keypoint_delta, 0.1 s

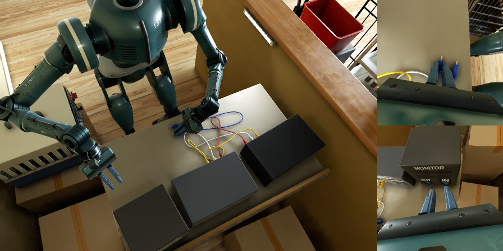R -196 917 261, 51 71 -49, -69 0 -72, 22. L 21 1079 546, -61 76 -22, -34 -1 94, 11. Base. Camera 1834, 6 88 47, 100 -6 0

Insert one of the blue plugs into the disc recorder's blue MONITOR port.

R500500500 L500498500504501489498501509 B500500500
